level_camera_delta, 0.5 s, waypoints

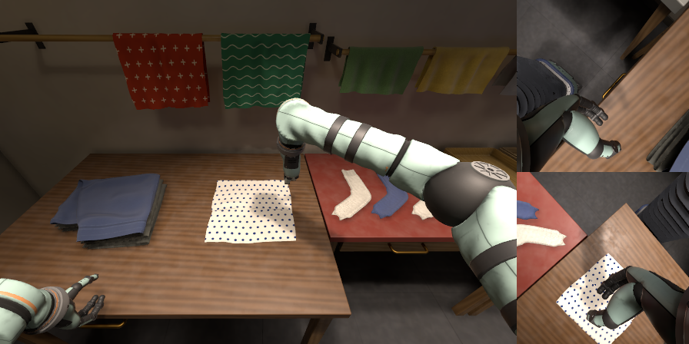R 89 368 494, 1 59 81, 0 81 -59, 30, tips 12 18 104, 18 61 105, 4 61 105. L -362 500 216, 0 49 87, 0 -87 49, 38, tips 13 -14 104, 18 -64 105, 3 -65 105. Base. Head 0 29. Camera 1346, 0 62 79, 100 0 0

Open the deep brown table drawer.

R500500500500500500499t500500500i500499500m500500500 L444570417508500500502t500501500i500499500m500499500 B500500500
